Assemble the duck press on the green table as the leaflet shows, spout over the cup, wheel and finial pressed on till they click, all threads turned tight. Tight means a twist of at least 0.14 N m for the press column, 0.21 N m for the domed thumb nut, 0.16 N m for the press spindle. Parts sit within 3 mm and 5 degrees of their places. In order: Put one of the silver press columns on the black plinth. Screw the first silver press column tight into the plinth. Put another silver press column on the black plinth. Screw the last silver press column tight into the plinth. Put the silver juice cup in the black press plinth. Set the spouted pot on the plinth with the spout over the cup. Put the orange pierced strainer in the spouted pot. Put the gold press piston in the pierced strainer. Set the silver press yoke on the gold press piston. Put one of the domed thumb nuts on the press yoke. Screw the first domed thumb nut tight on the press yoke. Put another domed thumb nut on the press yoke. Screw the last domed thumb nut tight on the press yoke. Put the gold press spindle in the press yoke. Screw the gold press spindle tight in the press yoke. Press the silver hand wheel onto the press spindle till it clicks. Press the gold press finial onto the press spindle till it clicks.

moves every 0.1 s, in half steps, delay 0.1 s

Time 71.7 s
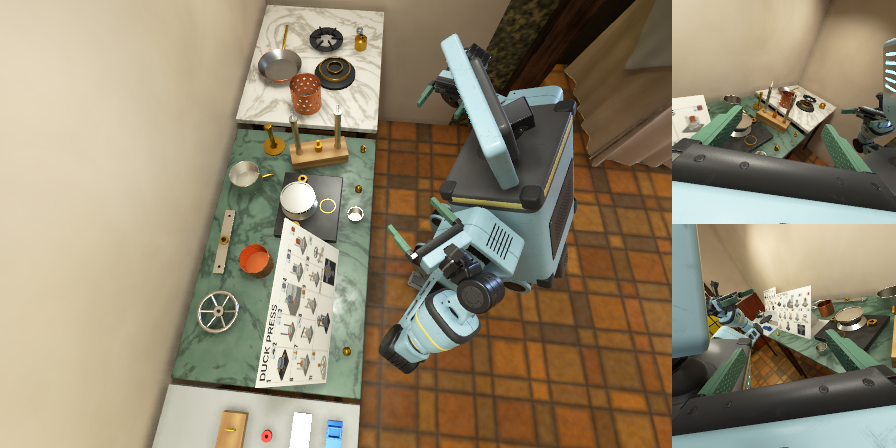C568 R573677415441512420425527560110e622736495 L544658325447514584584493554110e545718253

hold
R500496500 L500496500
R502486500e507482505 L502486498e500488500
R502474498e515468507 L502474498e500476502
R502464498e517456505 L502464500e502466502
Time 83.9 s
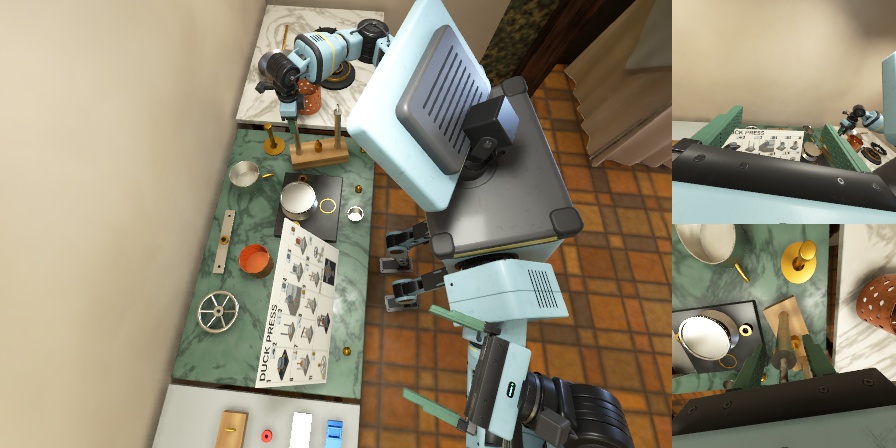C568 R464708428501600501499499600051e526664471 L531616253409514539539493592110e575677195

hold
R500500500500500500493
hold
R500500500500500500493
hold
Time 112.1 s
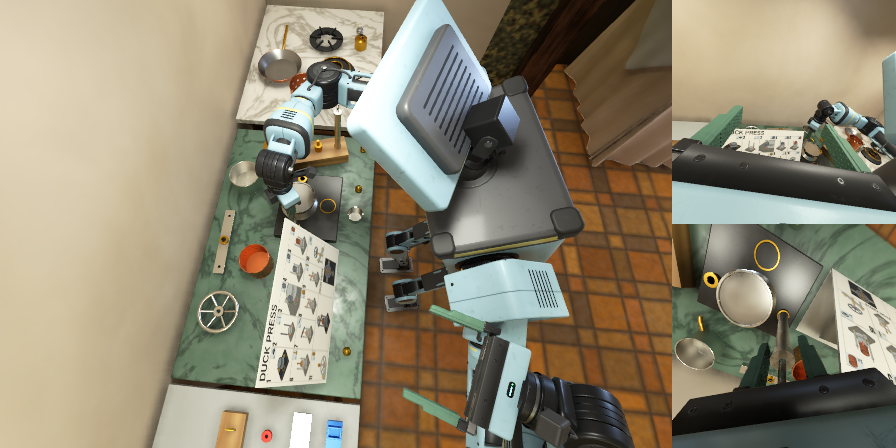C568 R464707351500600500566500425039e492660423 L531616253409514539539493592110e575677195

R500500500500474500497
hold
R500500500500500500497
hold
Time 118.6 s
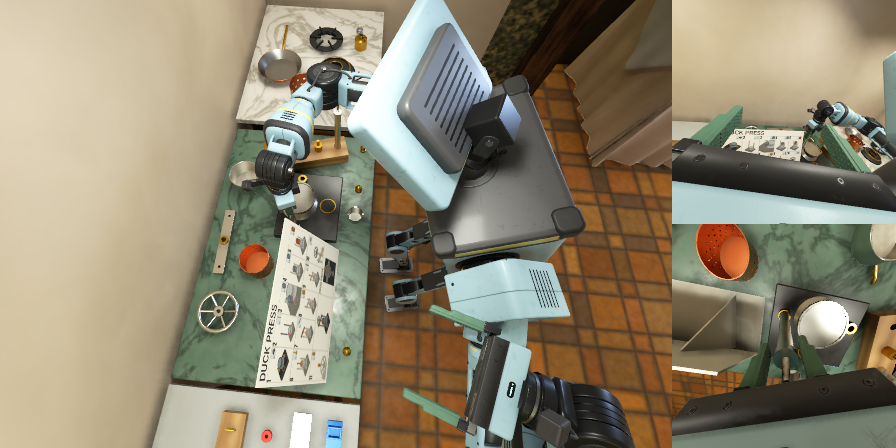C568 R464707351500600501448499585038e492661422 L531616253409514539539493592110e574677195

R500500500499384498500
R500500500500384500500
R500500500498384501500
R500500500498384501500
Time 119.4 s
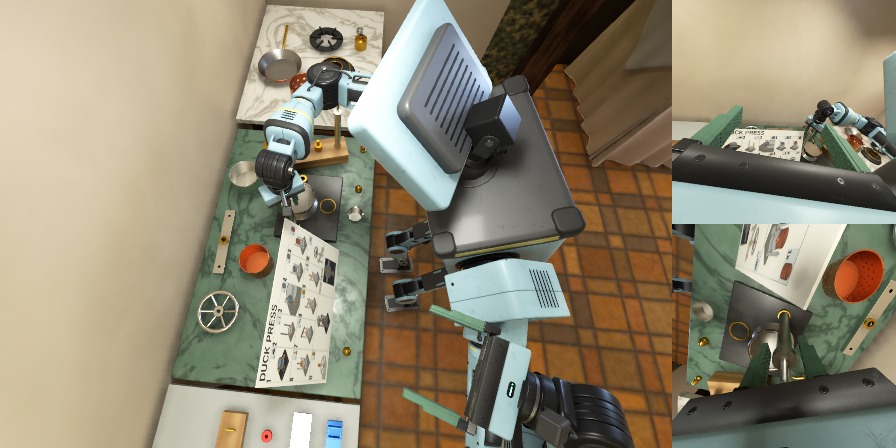C568 R464708351500600500426500432038e492661423 L531616253409514539539492592110e574677195

R500500500500428500500
R500500500500474500497
R500500500500496500500
R500500500500500500497
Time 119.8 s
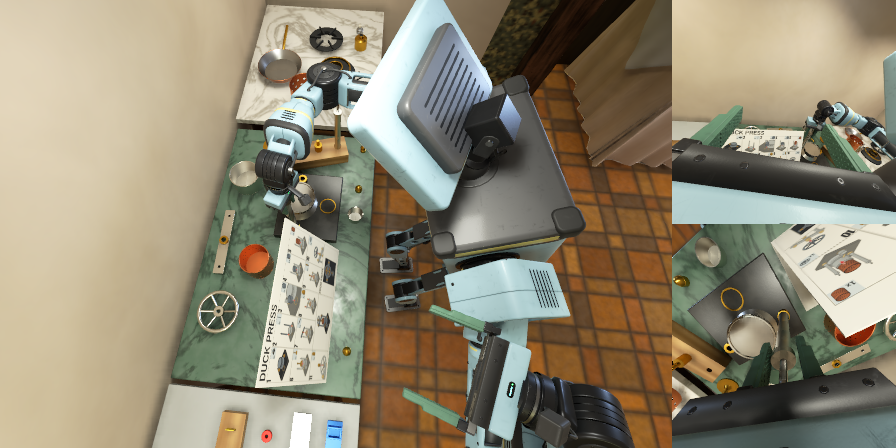C568 R464708351500600500461500408033e492661423 L531616253409514539539493592110e574677195

hold
R500500500500500500497
hold
R499500498500500500497
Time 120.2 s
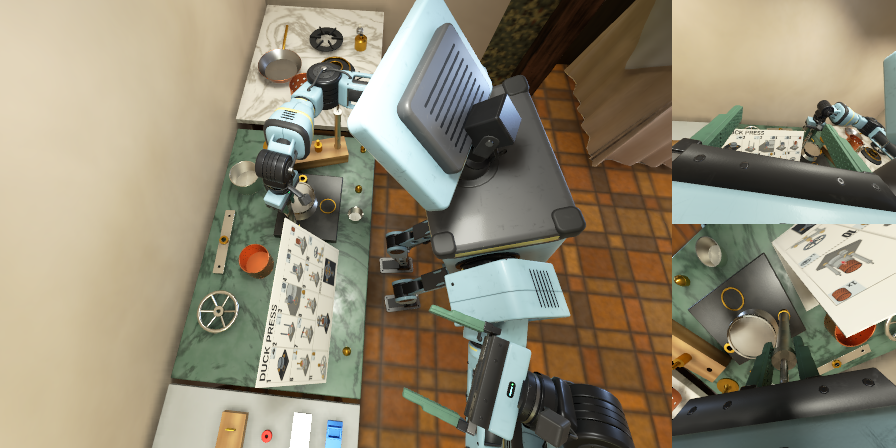C568 R464708352500600500462500408027e492661423 L531616253409514539539493592110e574677195

hold
R499500498500506500500e499492498
R499500498500544500500
R499500498500590500500
R499500498500612500500
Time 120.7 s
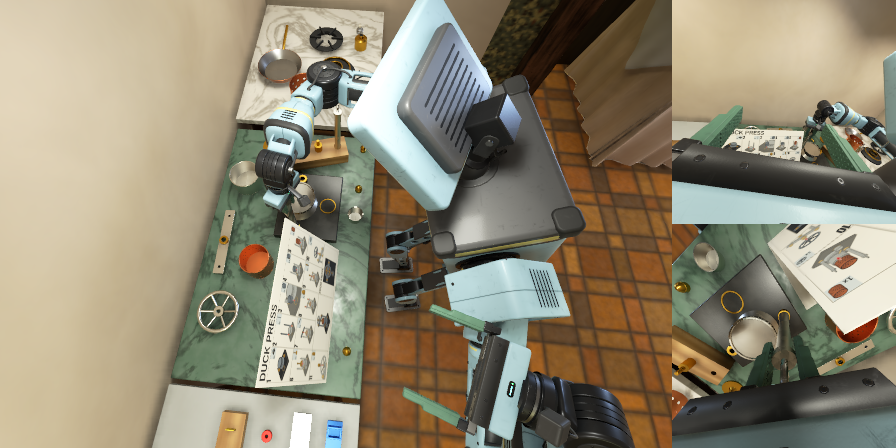C568 R464708352500600500441500419027e492660423 L531616253409514539539493592110e574677195

R500500500500616500500
R500500500500616500500
R500500500500616500500
R500500500500616500500
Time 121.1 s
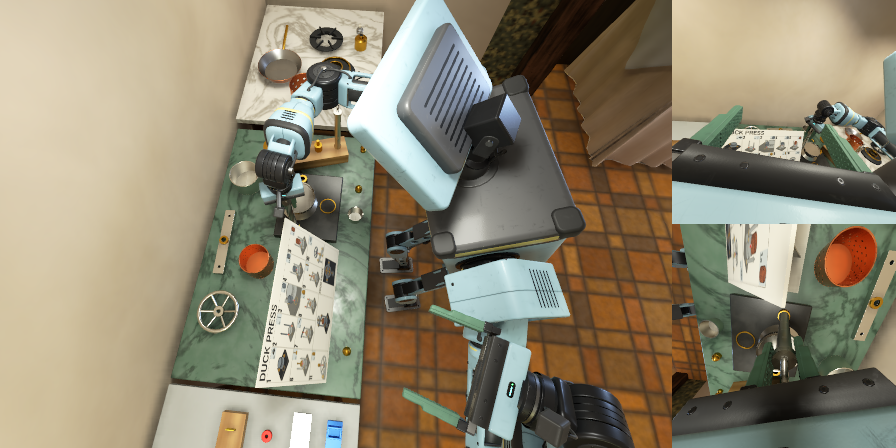C568 R464708351500600500400500493027e492661423 L531616253409514539539492592110e574677195

R502500499500616500500e499496498
R502500499500616500500
R502500499499616498500
R502500499500616500500
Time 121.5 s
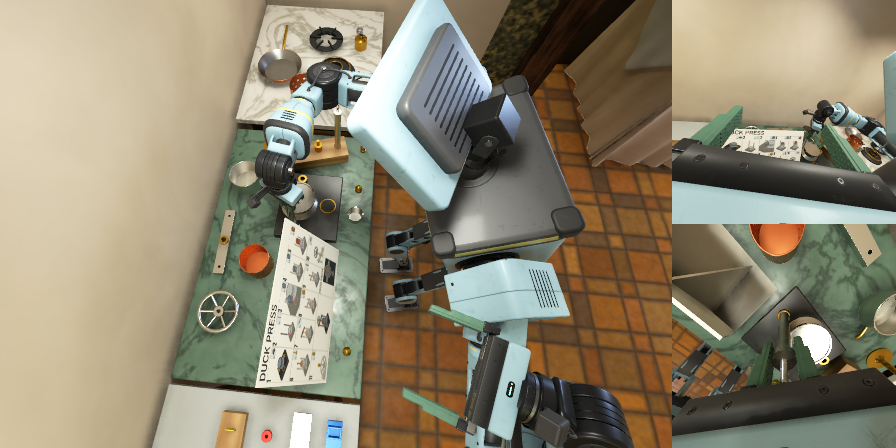C568 R464708352500600500431500572027e492661423 L531616253409514539539492592110e574677195

R502500499500616500500
R502500499500614500500
R500500500500490500500
hold
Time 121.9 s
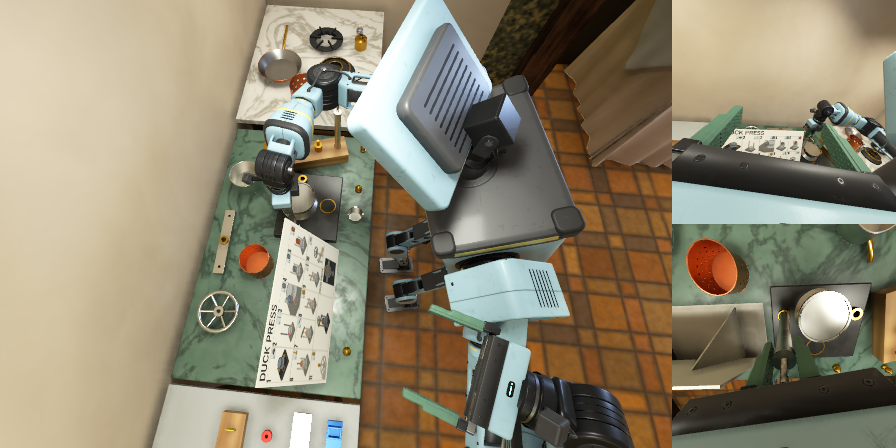C568 R464708352500600500501500600028e492662423 L531616253409514539539493592110e574677195

hold
hold
hold
R499500498500504500504
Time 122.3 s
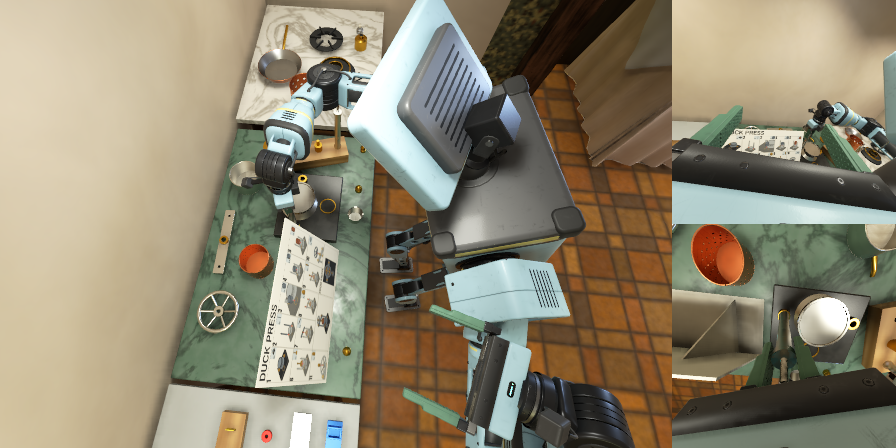C568 R464708352500600500475500597028e492662423 L531616253409514539539493592110e574677195

R499500498500508500500
R500500500500512500500
R500500500500512500500
R500500500500508500500
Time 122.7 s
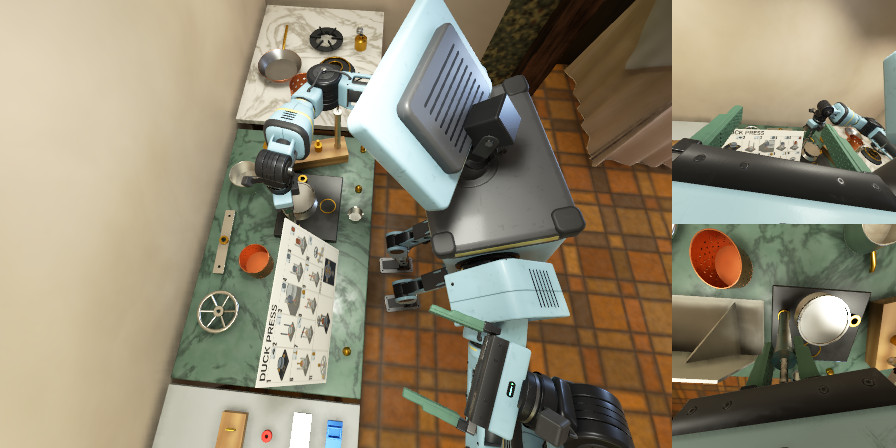C568 R464708352500600500481500598027e492662423 L531616253409514539539493592110e574677195

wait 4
R500502500
hold
hold
R500502500500502500514
hold
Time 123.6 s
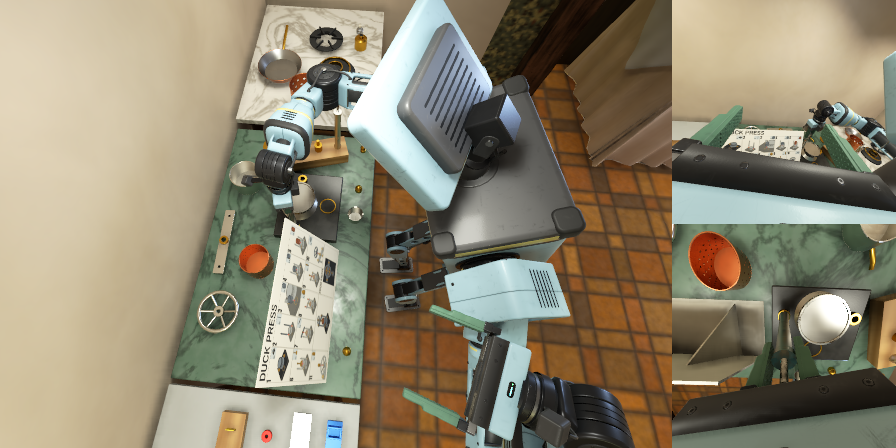C568 R464708352500600500482500598027e492662423 L531616253409514539539493592110e574677195

hold
hold
R502492499
R502478499500498500500
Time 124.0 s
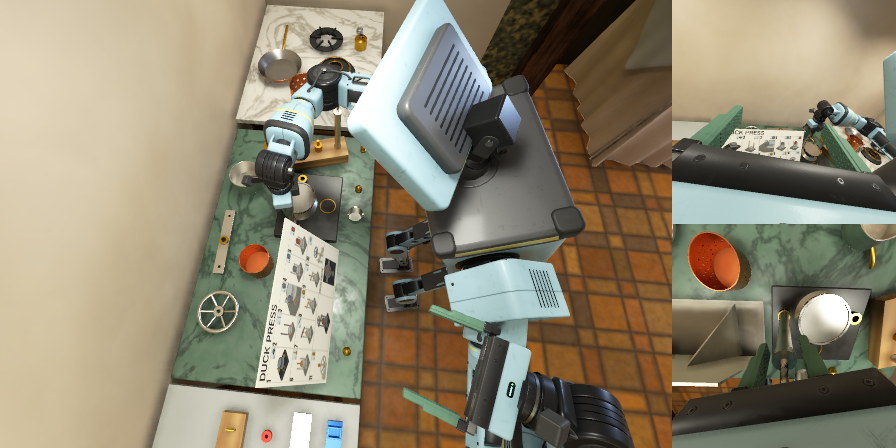C568 R464708352500600500483500599041e492662423 L531616253409514539539492592110e574677195

R501462497
R501446497
R502438499
R501436502e501448497
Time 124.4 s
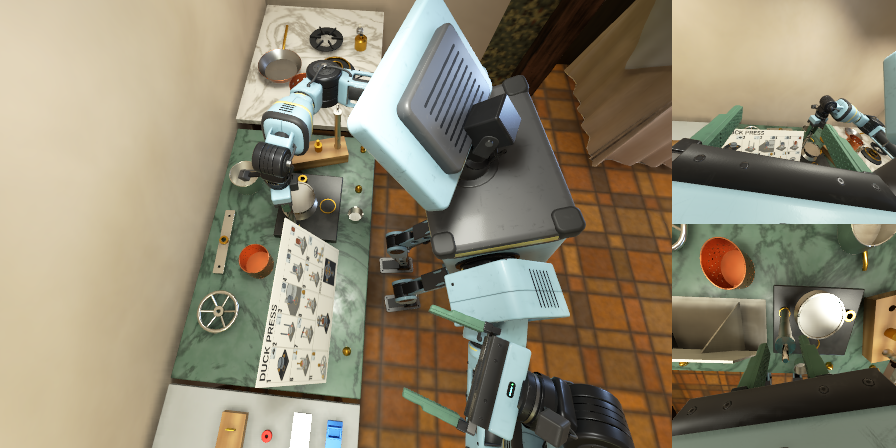C568 R464698351500600500482500598041e492658422 L531616253409514539539493592110e574677195

R507442516500490500500e508446518
R519454546500474500500e516460545
R531472572500456500503e525476570
R538488588500442500500
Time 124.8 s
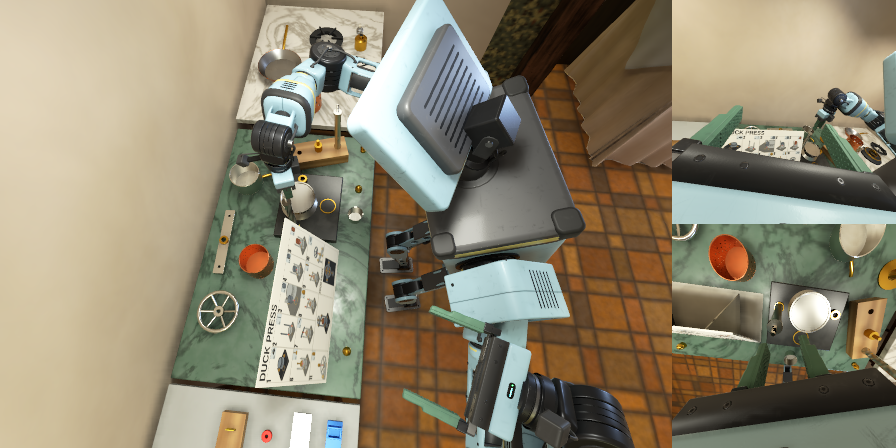C568 R467687358500600500469500595043e493648426 L531616252409514539539492592110e574677195

R541496595500436500500
R542500597502436499500
R542498597502436499500
R542500597501434497500
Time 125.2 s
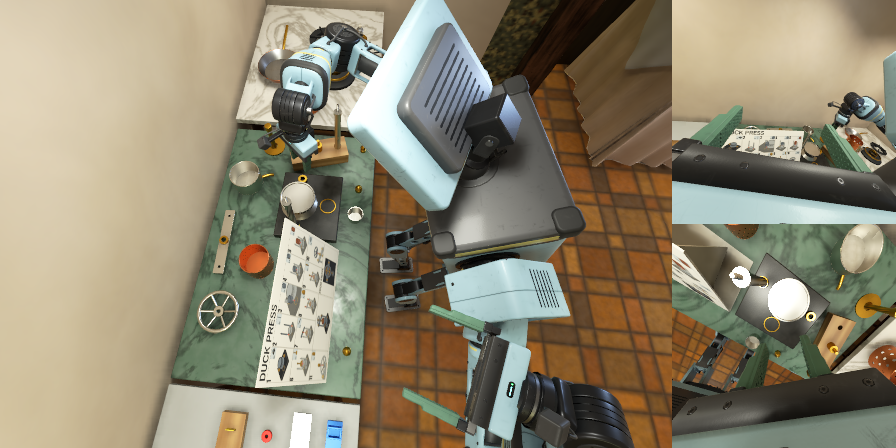C568 R476686379499600500429499570044e502649446 L531616253409514539539492592110e574677195

R540500598501434497504
R540500598502434499500
R542500597500436500500e582508573
R542500597500436500500e588508568
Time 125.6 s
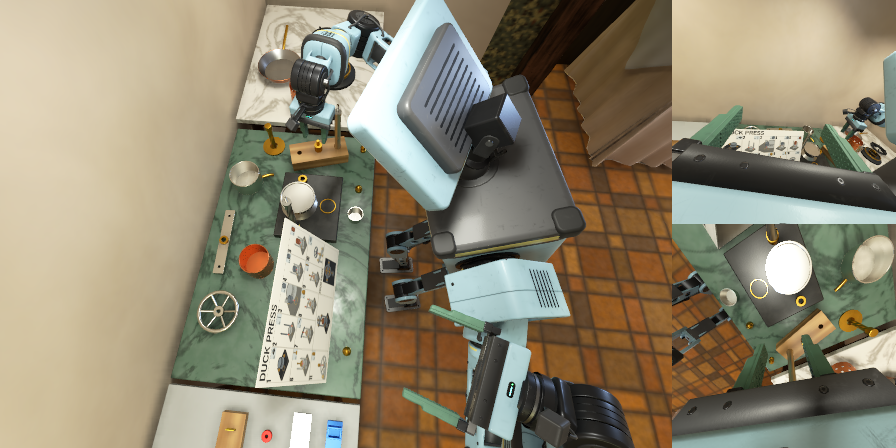C568 R486686400500600500404500527048e517652464 L531616253409514539539492592110e574677195

R542498597502434499500e591506560
R542500597501434497500
R540498592501438497503
R536500585502442499500
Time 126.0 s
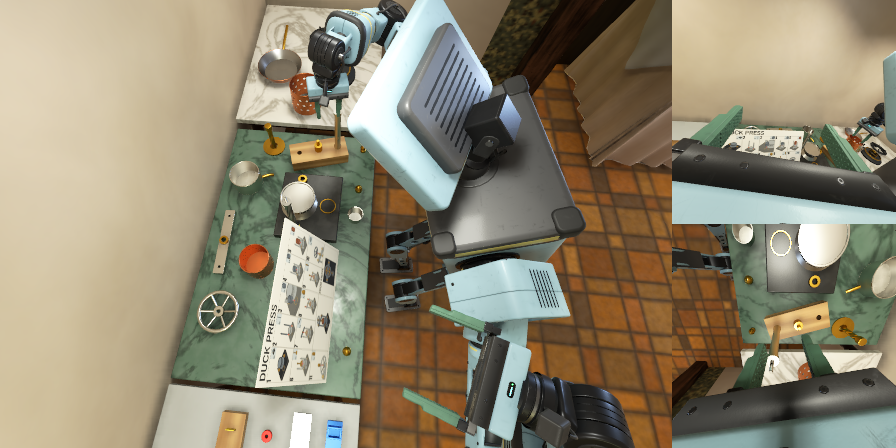C568 R496685424500600500404500473051e543654480 L531616253409514539539493592110e574677195

R529500568502452499500
R518500545502470499500
R508500523502484499500
hold
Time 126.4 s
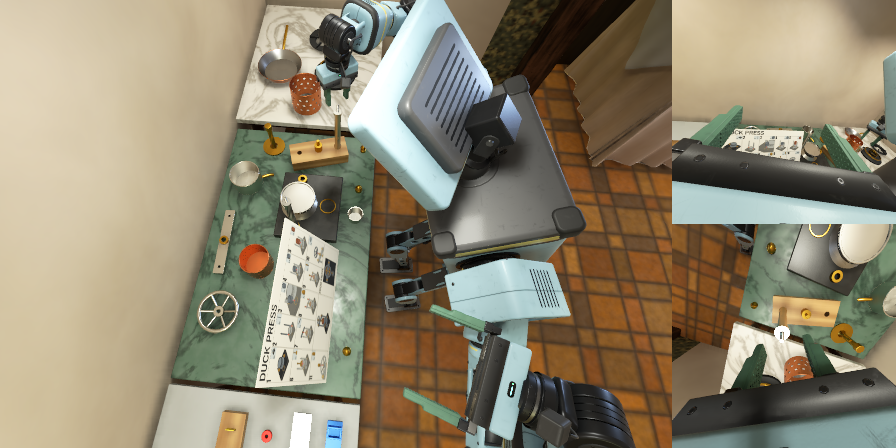C568 R501685434500600501414501450051e555655483 L531616253409514539539493592110e574677195

R501500502500498500500
hold
hold
R500512500499500498500
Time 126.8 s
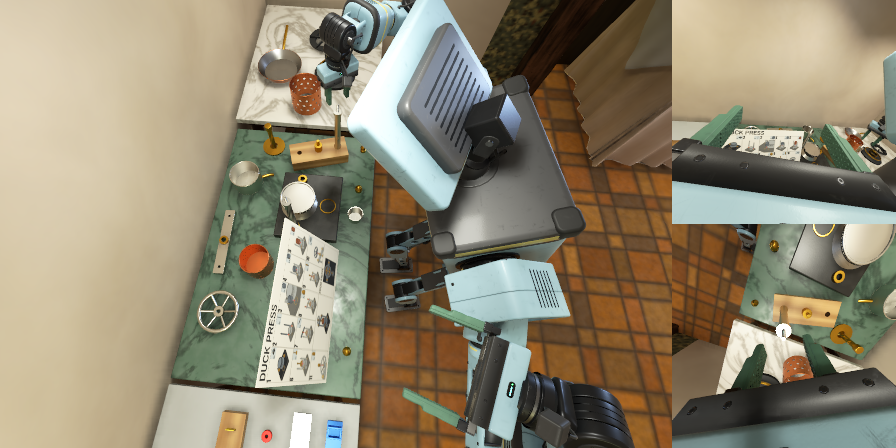C568 R501685435500600501414500449051e555655483 L531616253409514539539493592110e574677195

R500526500
R501540502
R501550502
R500552500498502501500
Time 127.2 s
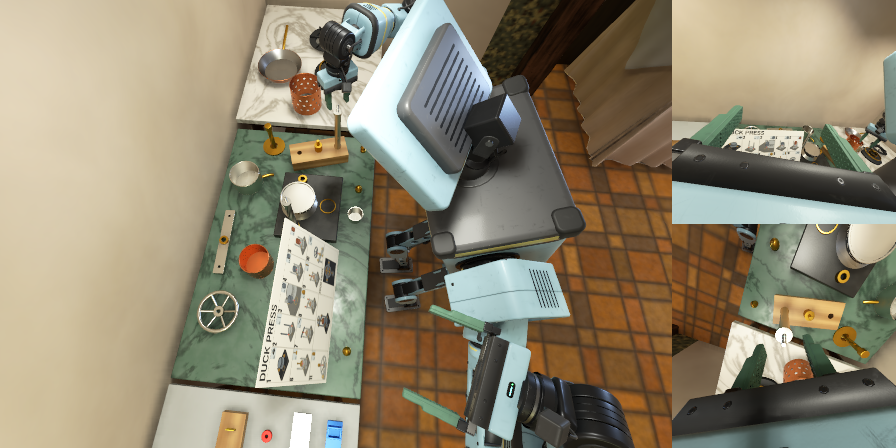C568 R501692435501600500414501449051e556656484 L531616253409514539539493592110e574677195

R500548500
R500546500500500500500
R500546500
R499538498
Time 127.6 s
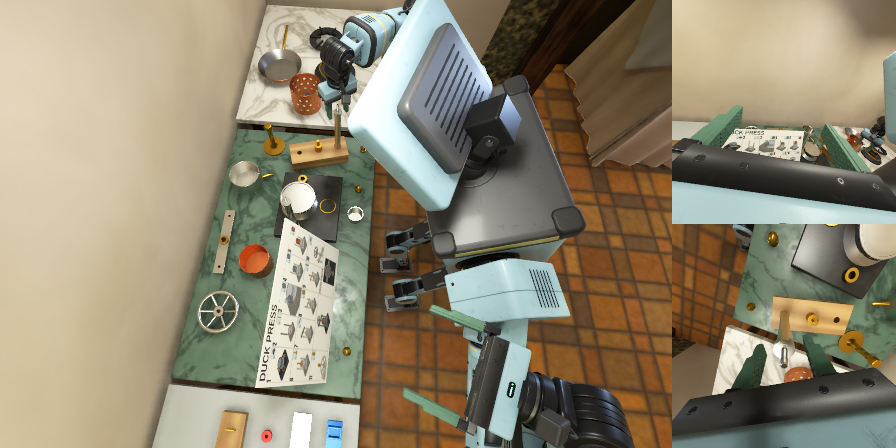C568 R501703435501600500414501449051e559657484 L531616253409514539539493592110e574677195

R500528500
R500514500
hold
hold
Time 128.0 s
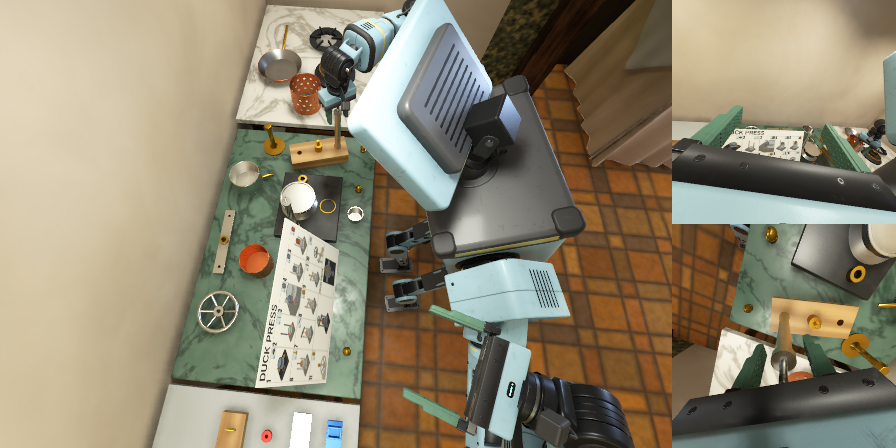C568 R501708435501600500414501449051e560657484 L531616253409514539539493592110e574677195

R500500500500500500493
hold
hold
R500500500500500500493
hold
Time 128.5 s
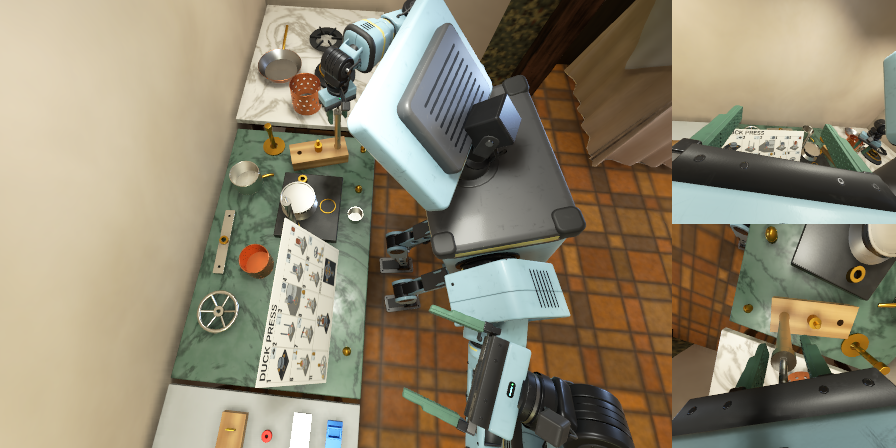C568 R501708435501600500414501449037e560657484 L531616253409514539539493592110e574677195

R500500500500500500493
hold
R502500499500500500493
hold
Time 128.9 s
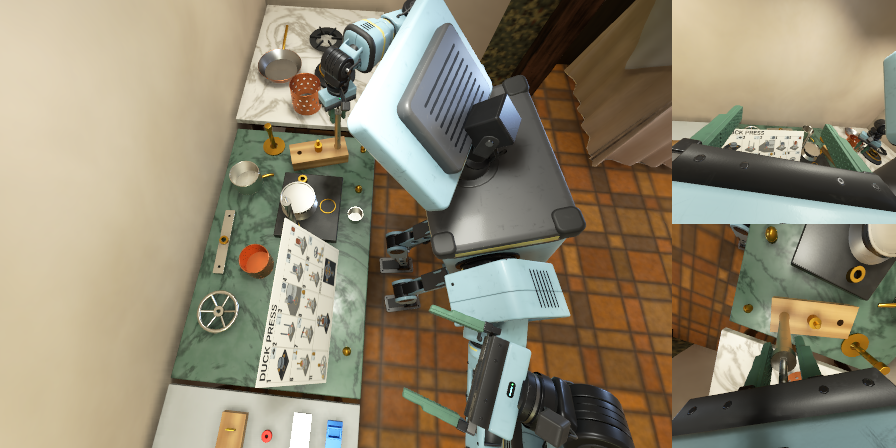C568 R501708435501600500414501449027e560657484 L531616253409514539539493592110e574677195

R500500500500500500493
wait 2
R500488500500500500504
R500472500
R497450497
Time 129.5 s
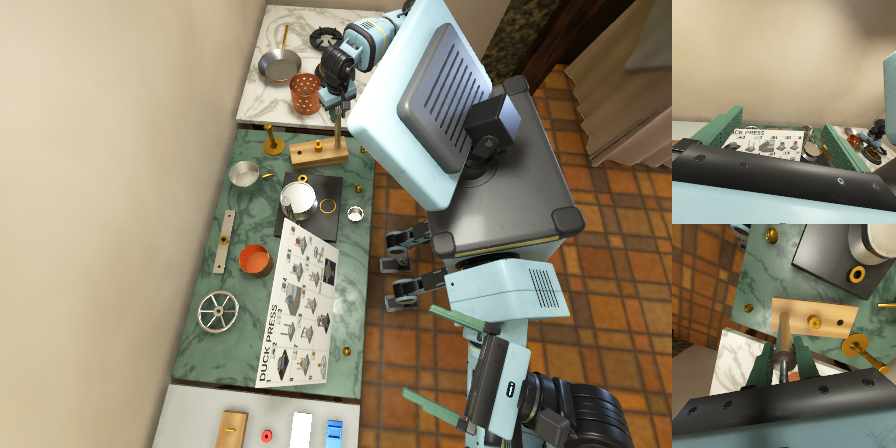C568 R501707435501600500414501449027e560657484 L531616253409514539539493592110e574677195

R491442489500494500500
R467456462500468500500
R442480436501442502500e402502474
R429498422501428502500e394504465
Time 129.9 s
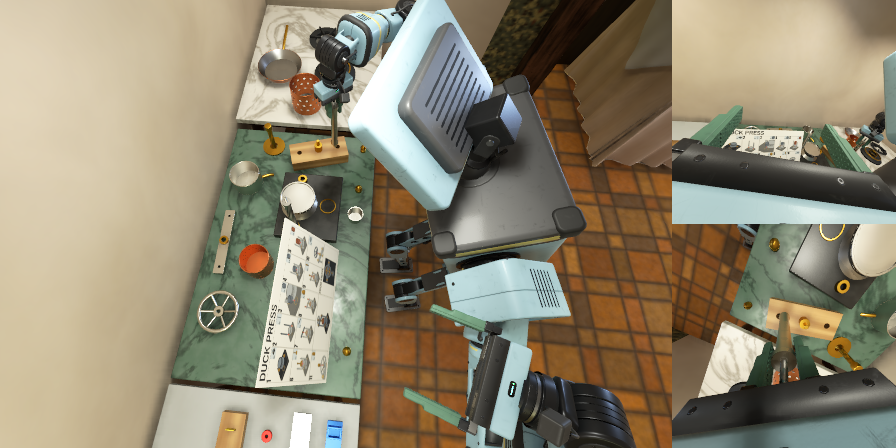C568 R497697429501600500423501436027e553657483 L531616253409514539538493592110e574677195

R429504422498424501500e399504456
R431508421498424501500e401506446
R431508421500426500500e408504443
R436508426500430500500
